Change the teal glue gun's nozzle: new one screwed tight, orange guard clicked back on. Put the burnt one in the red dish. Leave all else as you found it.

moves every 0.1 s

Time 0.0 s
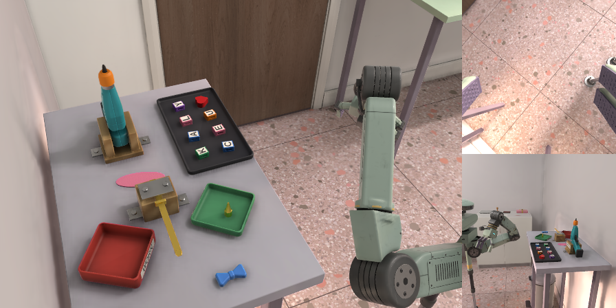C543 R584672463518584551587511451120e570677362

hold
R500498500
R500494500e500494500
R500488500e500488500
R500483500e500482500
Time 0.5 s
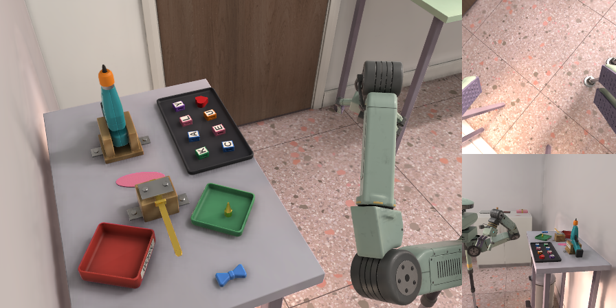C543 R584668464518584551587511451120e570674362

R500478500e500479500
R500473500e501475501
R500475500e500477501
R500476500e500477501
R500479500e500479500
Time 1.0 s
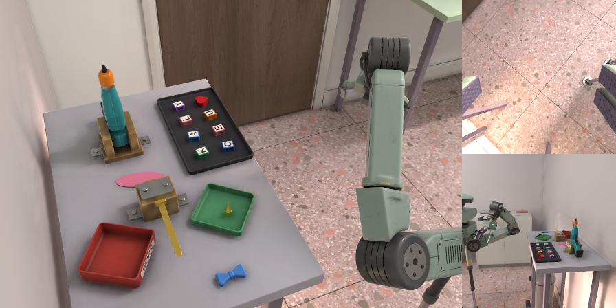C543 R584655463518584551587511451120e571662362

R500480500e500479500
R500480500e500479500
R500478500e500478500
R500478500e500478500
R500478500e500478500
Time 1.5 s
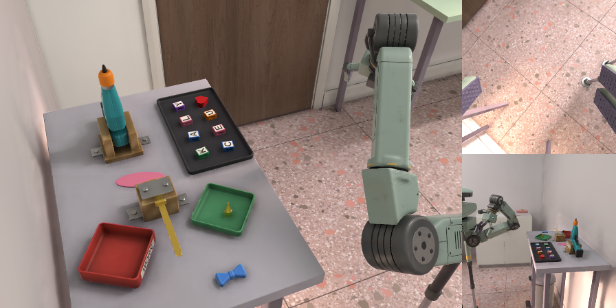C543 R584644463518584551587511451120e571651362

R500481500e500480500
R500481500e500480500
R500479500e500479500
R501479500e500479500
R500479500e500479500
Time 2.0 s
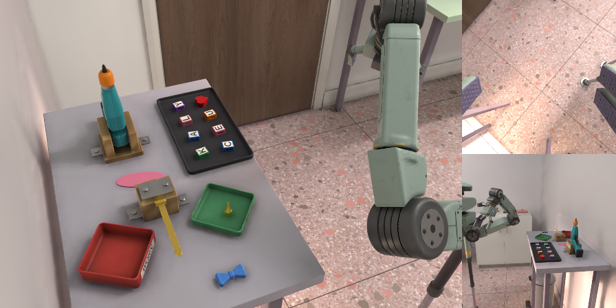C543 R584633463518584551587511451120e571640362

R500479500e500479500
R500480500e500479500
R500484500e499482499
R500489500e499487498
hold
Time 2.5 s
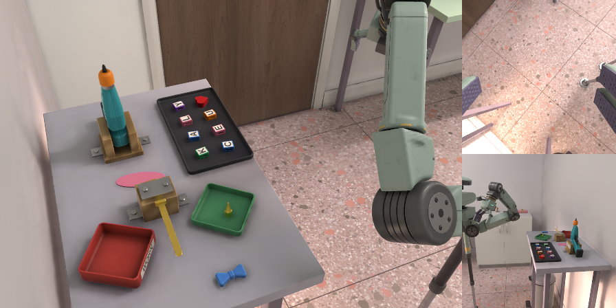C543 R584625463518584551587511451120e570630362

hold
hold
hold
hold
R498499495499502506460
R497499489498505512460
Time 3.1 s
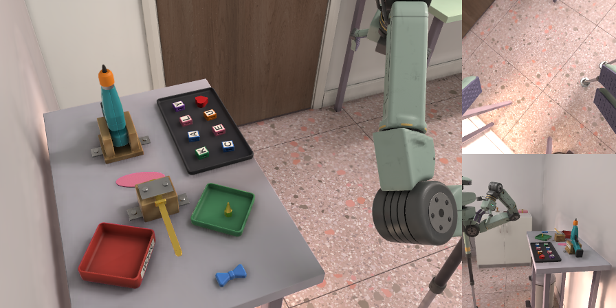C543 R584625463516585550586513450119e571630361

R497499484497506515460
R496499482496507517460
R496498482496507517463
R496499483495507517500
R496499483495507517500
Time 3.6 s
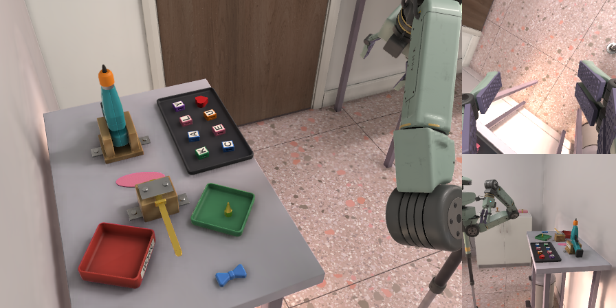C543 R582625454496590544572533439080e574627357

R496499483494508517500
R496498482494508516500
R495498482493508516500e513490487
R495499483493507516500e519487482
R496499482492507517500
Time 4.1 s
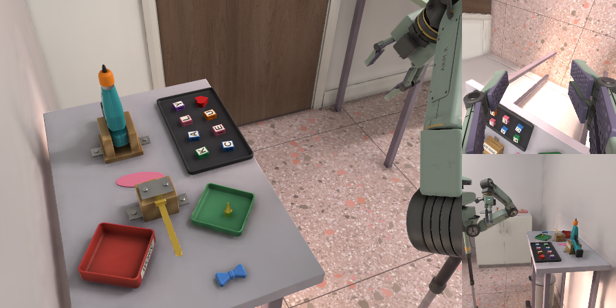C543 R579624445475589537550545426070e580623351

R497498482492507516500e514493487
R496498483492507515500e520490483
R496498482491507516500e520492483
R496498482491507515500e514497487
R495498483491506515500e515497487
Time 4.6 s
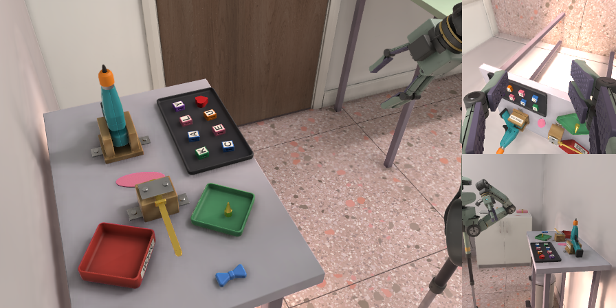C543 R577623435453584529527544414070e588620343

R495499482490506515500e521495483
R497499482489506515500e519496485
R497498482489506515500e520497484
R496498483489506514500e523497483
R496498482489506514500e521501484
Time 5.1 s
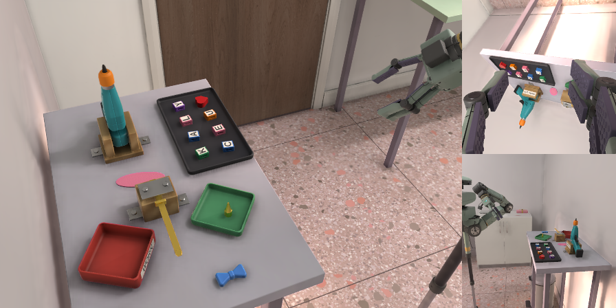C543 R575622426434573521505532405070e598618334

R497498484489505512500e520501486
R497499487491503510500e522498487
R498499493495502506500e516497492
hold
hold
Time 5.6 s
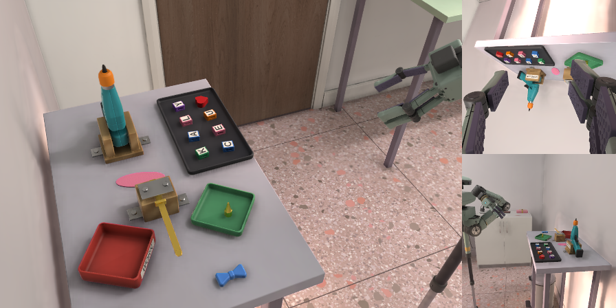C543 R574622421425564516496520402070e606618329

hold
hold
B501497501
B502494503
B504491505
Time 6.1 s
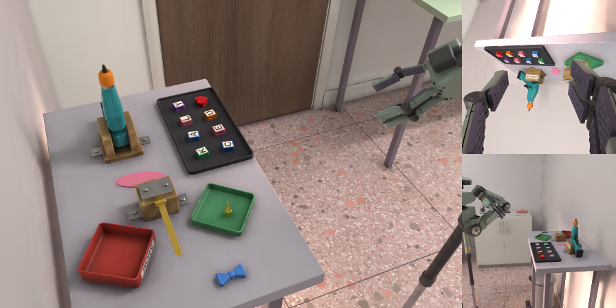C543 R573622422425564516496520402070e606618330

B505489507
R500500499 B506486508
B507482510
B509479512
B510477513
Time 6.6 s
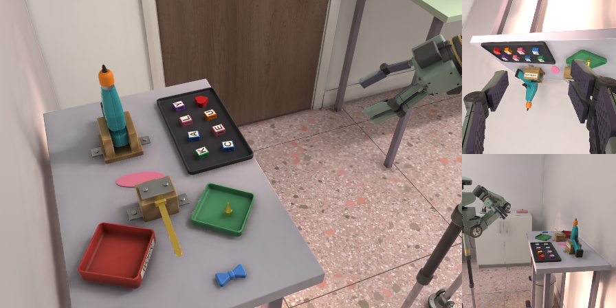C543 R567622425425564513500520402070e604618333

B511475514
B511472515
B513469517
B514468518
B515466520
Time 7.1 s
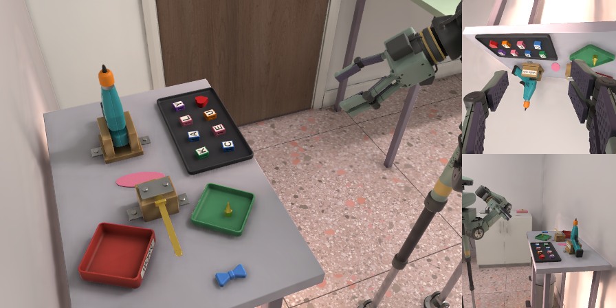C543 R556622430424564509506520402070e598618341

B515464521
B516462522
B517459523
B518458524
B519457524
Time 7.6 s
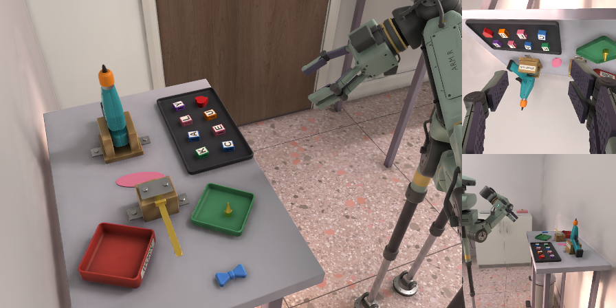C543 R541622436424564503514520403070e591618350

B519456524
B519455525
B520454526
B521453527
B520454527
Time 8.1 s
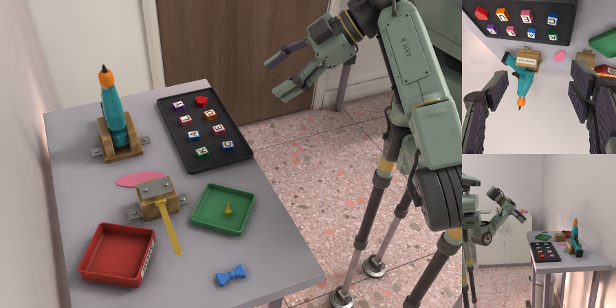C543 R523622441424564495523520405070e581618360

B520454526
B520453526
B520453526
B520453527
B520454526
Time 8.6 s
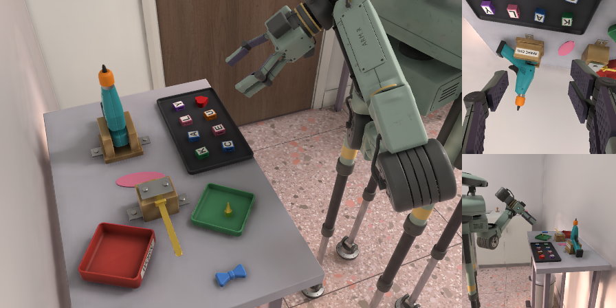C543 R505622444424564488532520407070e570618370

B520454526
B519456525
B519457525
B518459524
B517460523
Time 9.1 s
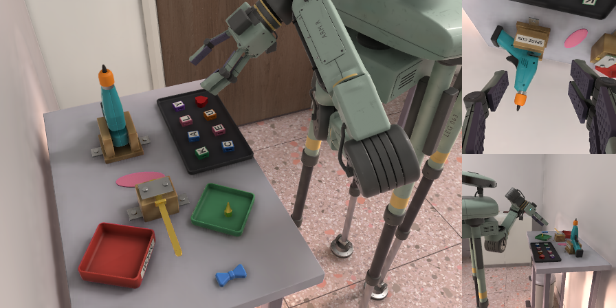C543 R487622446426564481540520411070e559618378

B516461521
B516462521
B515465520
B515467519
B513470517
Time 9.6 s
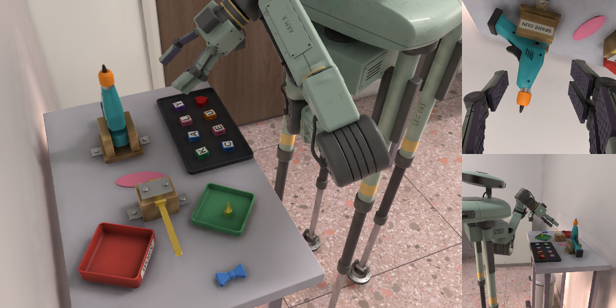C543 R473622446427564476547520414070e549618384

B512472516
B511474515
B510476513
B508479511
B507481510
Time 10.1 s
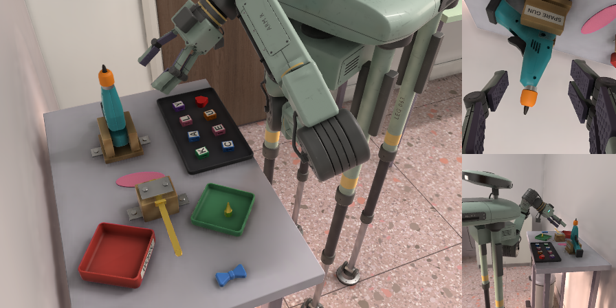C543 R463622446429564472551520416070e542618387

B506485509
B505488507
B504491505
B503493504
hold
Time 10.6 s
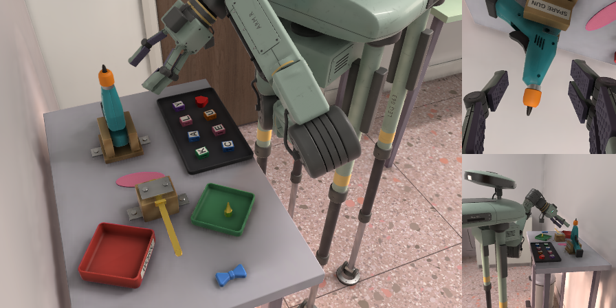C543 R459622446429564471553520417070e539618389

hold
hold
hold
hold
R499496498499504496479
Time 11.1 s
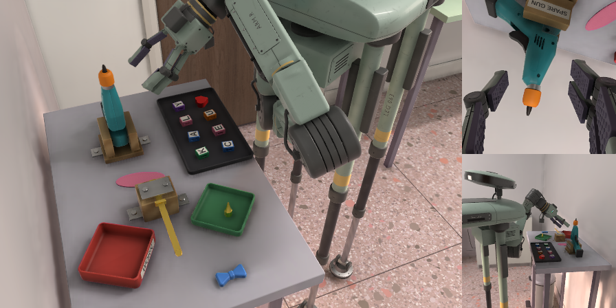C543 R459622446429565471552520417070e539618389

R498491496498508492500
R496489495497511489500
R495488495497512489500
R495488495497513489500
R495489495497513489500e494494503
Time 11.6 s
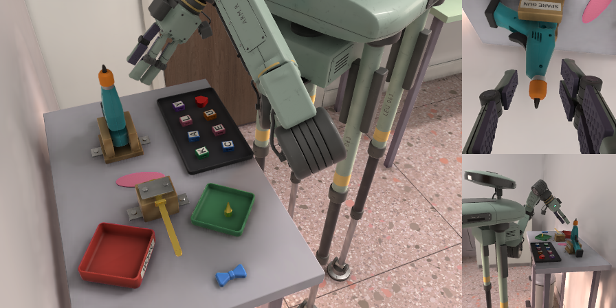C543 R457616443438576482536507407049e533618388

R494489495498513489500e501491505
R494489495498513491500e497493504
R494490495498514491500
R493491495499514491500
R493491495499514491500
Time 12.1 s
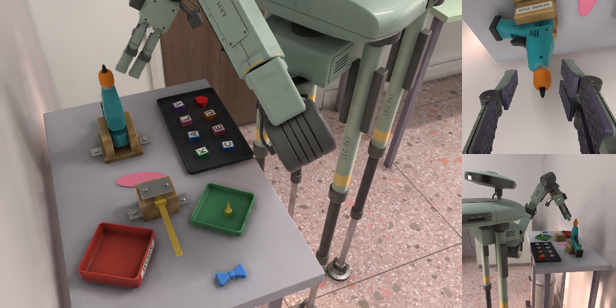C543 R454610440449586493512499401049e529616390

R492491495499514492500
R492492495500515492500
R492493495500515493500
R492494495501514493500
R493495496501512494500
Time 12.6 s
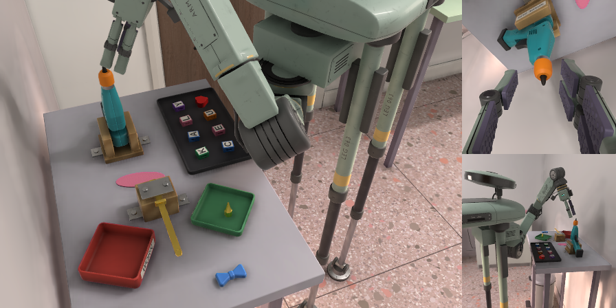C543 R450606438462592506485500401049e519616391

R495497498500507497500
hold
hold
hold
R496506499500500496494e500497502
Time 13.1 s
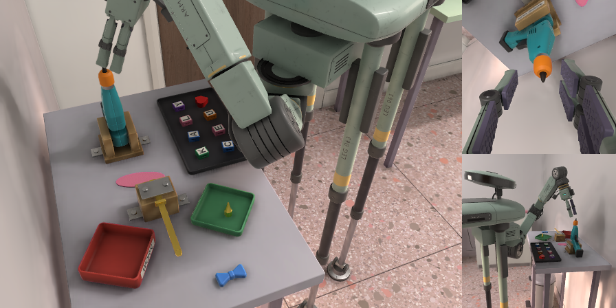C543 R449606438463593507481500402049e516616392

R492513499499500492500e498494504
R489519499498500490500e495492506
R488521500498500489500e493492507
R489520499498500489500e493492507
R491516500498500491500e494493506
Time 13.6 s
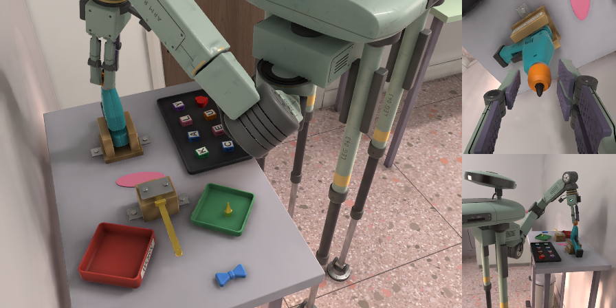C543 R443616437482598504481500402043e514612395

R495509500
R499503500500500499500
hold
R500499500500500500460
R500500500500500500460
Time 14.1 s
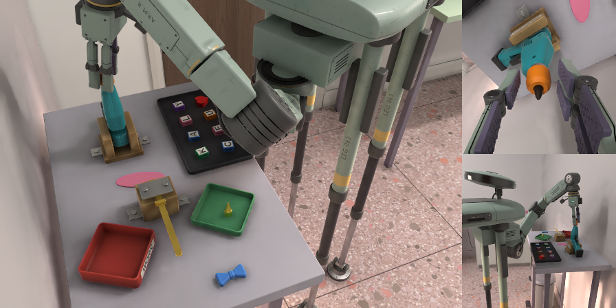C543 R442617437484599503481500402043e513611396

R500500500500500500460
hold
hold
hold
hold
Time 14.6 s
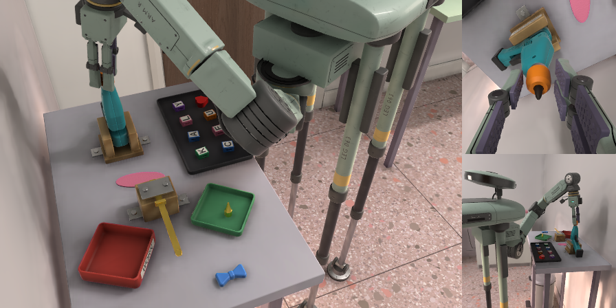C543 R442617437484599503481500402032e513611396

R500500500500500500464
hold
hold
hold
hold
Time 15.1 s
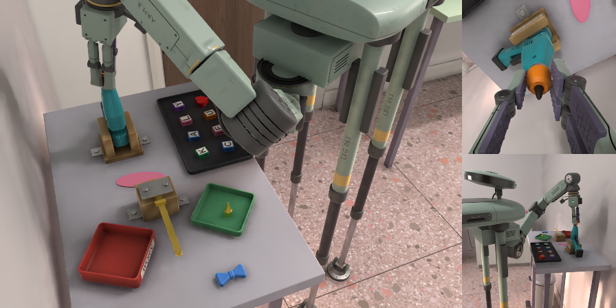C543 R442617437484599503481500402026e513611396

hold
hold
R500496500
R500491500500500501500e502493504
R500486500500500502500e504491505
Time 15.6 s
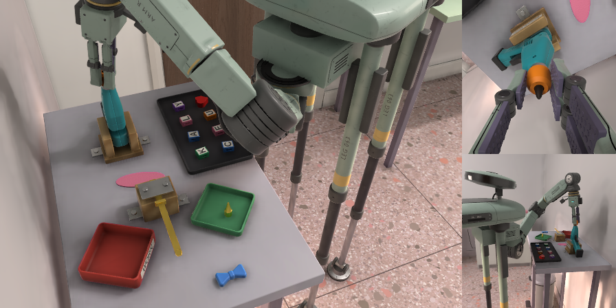C543 R442616437483599503481500402026e513611396

R501480500500500503500e504490506
R500479500501500506500e506494503
R500474498502500510500
R498472489502498511500
R494479477502496508500
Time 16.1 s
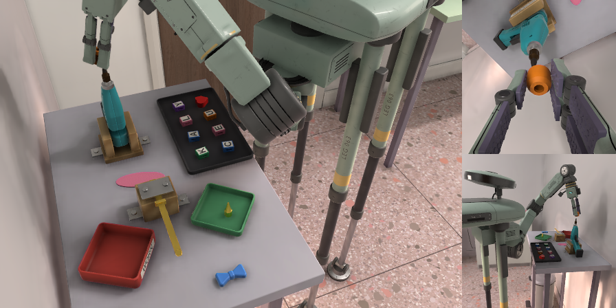C543 R442603434470595505483500401026e516607398

R488494463501494503500
R485508454501493499500
R486524456500492497500
R488537463500491496500
R491547472499491496500
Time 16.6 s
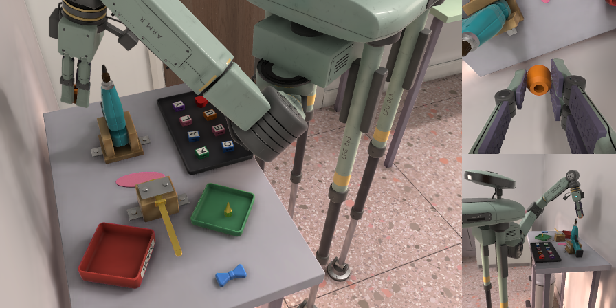C543 R435613414473596503497502400026e517613394

R493551479499492495500
R495553486500494495500
R497555491500495495500e507522488
R498555495500495496500
R499551497499495496500
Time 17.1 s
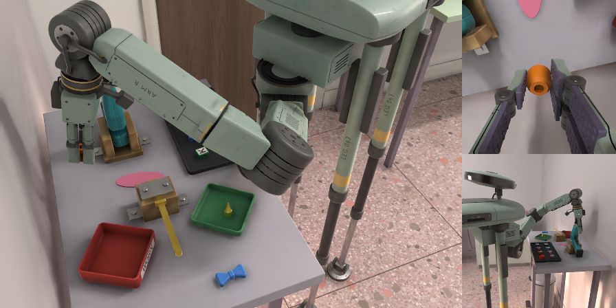C543 R433642408481598499508501400026e520625387

R500540499500496497500
R500529500500498498500
R500514500500499499500
hold
hold
hold
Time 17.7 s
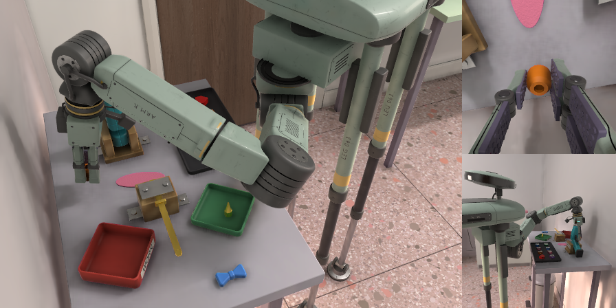C543 R433652408483599498511500401026e521630384

R500500500
R500505500
R500515500
R500519500
R500517500
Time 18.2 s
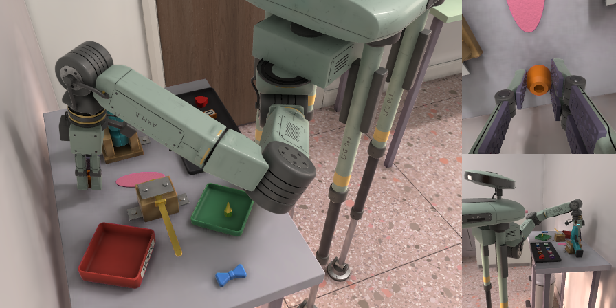C543 R433657408484599498511500401026e521633383

R500513500
R500511500
R500507500
hold
hold
hold
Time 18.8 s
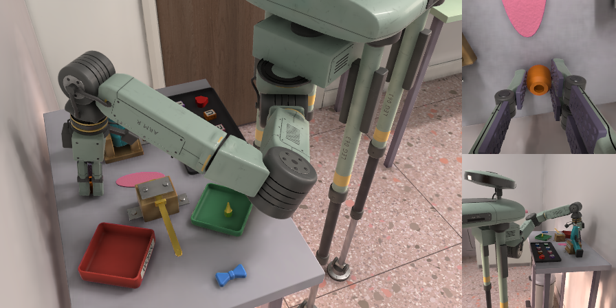C543 R433661408483599498511500401026e522635382

R500500500500500500513
hold
hold
hold
hold
hold
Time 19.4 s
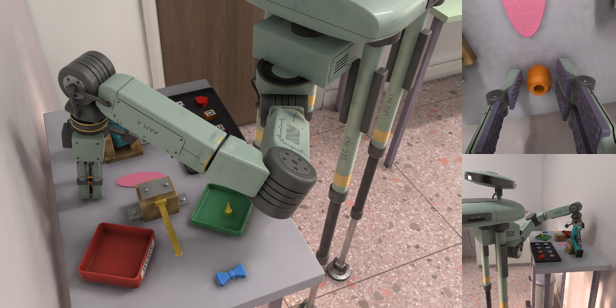C543 R433661408483599498511500401039e522635382

R500489500
R500477500500500500488
R500462501500501500500
R500454500500503501500
R501449501501505503500
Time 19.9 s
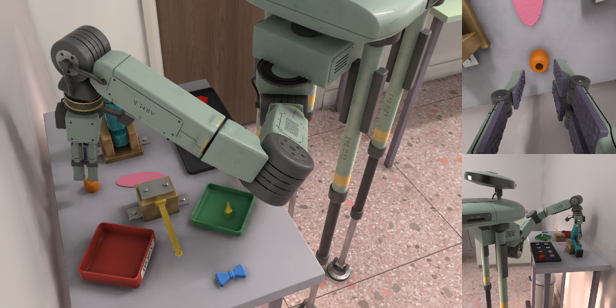C543 R433647408483598499509500400028e520628385

R501446502501506504500
R501445503501506505500
R501447505501507504500
R503447508500508504500
R504448513500509504500
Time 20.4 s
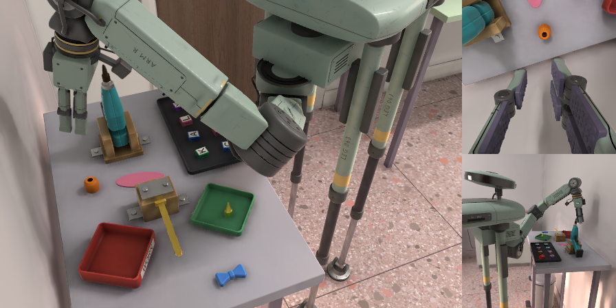C543 R434619410476597503497503400027e516617391

R507456523501511504500e495478514
R510466533501513503500e499480513
R514482543501513501500e501488508
R515494548500513500500
R513504542500511498500
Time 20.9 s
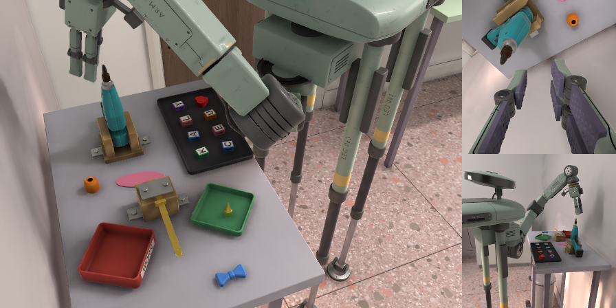C543 R440604428473596510475503403027e515609397

R509510532500508496500
R505517518498504493500e496499502
R501523507496502491500e498496503
R499524502496501490500e498496504
R499521500497500491500e498496504
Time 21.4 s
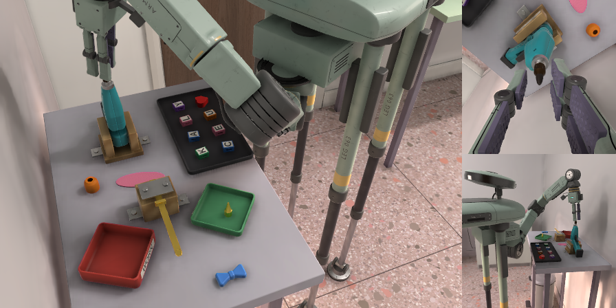C543 R442613437486599507467502405027e513608398

R500513500498500495500
hold
R500500500
R500500499500500500473
hold
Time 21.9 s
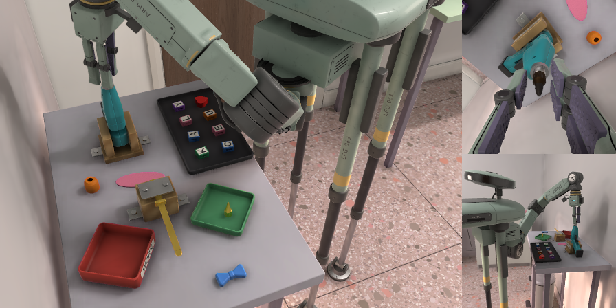C543 R442616437490599505467502405026e513607398

R500500500
hold
hold
hold
hold
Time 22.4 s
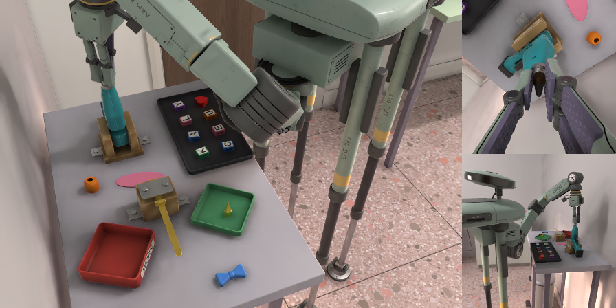C543 R442616437490599505468502405013e513607398

hold
hold
hold
R499499500502477499500e502497502
R499499500504454498500e502497502
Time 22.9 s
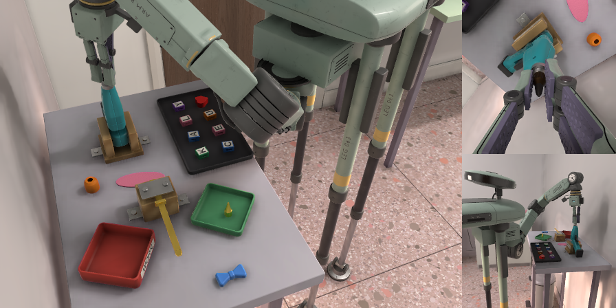C543 R442616437490599505478503403012e513607399

R499499500506442497500e500498501
R499500500506442497500e499500500
R499500499507442497500e499501500
R499500499507441498500e500501499
R499500499507441498500e500502498
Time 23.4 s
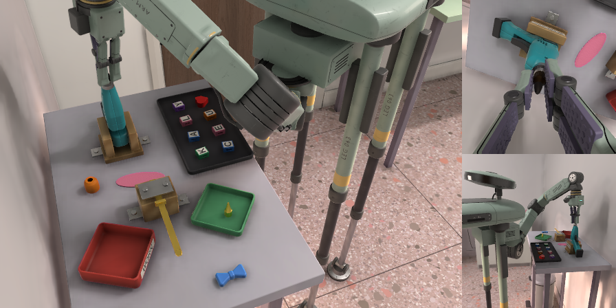C543 R442616437491599504573510432012e513606399

R499500499507442498500e500502498
R499500499507442498500e500502499
R499500499507442498500e501502498
R500500499506441499500e502502498
R500501499506443499500e502502498
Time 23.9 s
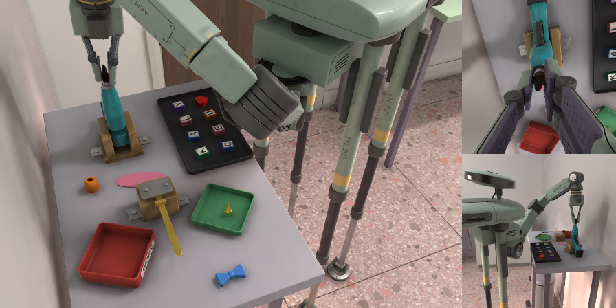C543 R442616437491599505595508529012e513606399

R500501499506442498500e502501499
R500501499507443498500e501501499
R500501499506442497500e501501499
R500501499506443497500e500501499
R500501499506442497500e500501499
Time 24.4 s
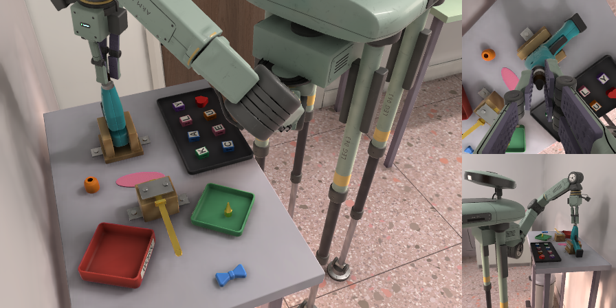C543 R442616437490599504524498597012e514606399

R500501499507441498500e500501499
R500500500507442498500e500501499
R500501500507442498500e500501499
R500501500507441498500e500502499
R500501500507443498500e500502499
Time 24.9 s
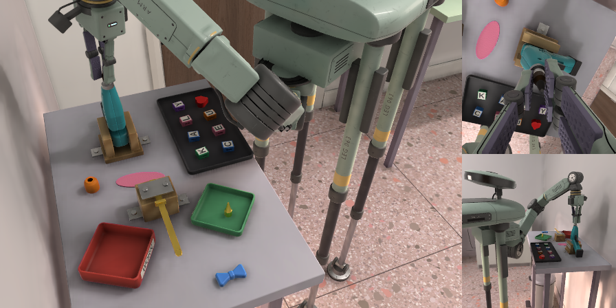C543 R442616437490599503427490568012e514606399

R500501500507443498500e500502498
R500501500507443498500e500502498
R500501500507443498500e500502498
R500501500507442498500e501502499
R500501500507442498500e501502499
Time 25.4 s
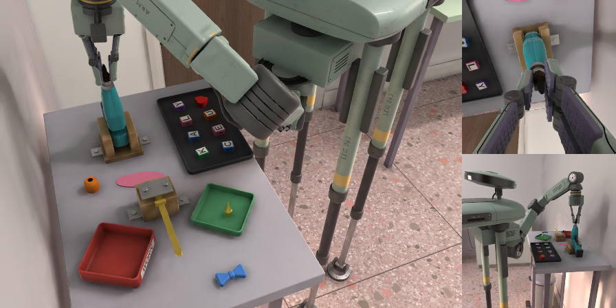C543 R442616437491599504404492471012e513606399

R500501500506446498500e500502499
R500501500504465499500
R500501500502487500500
hold
hold
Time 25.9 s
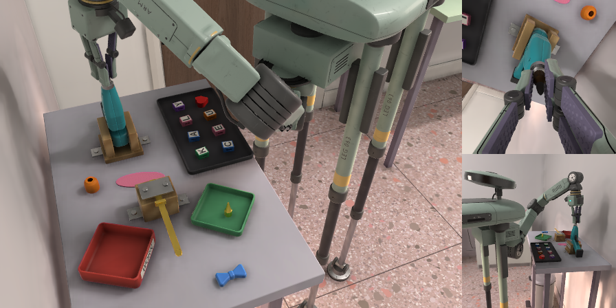C543 R442616437490599504431496428012e514606399

R500501500501500500510
R500501500500500500509
R500501500500501500500
hold
R500500500500504500500
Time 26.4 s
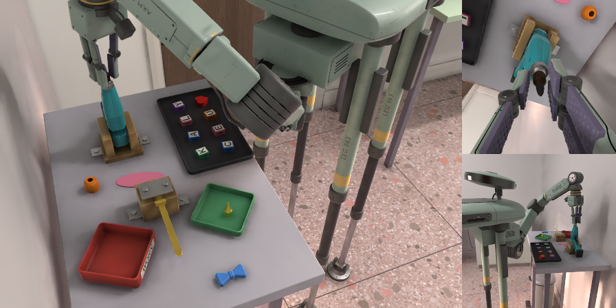C543 R442616437490599505431497428021e514606399

R500499500498523501500e496504497
R500500500496544502500e497503498
R500500500495556503500e499501499
R500500500494558503500e500500500
R500499500494558503500e500500500
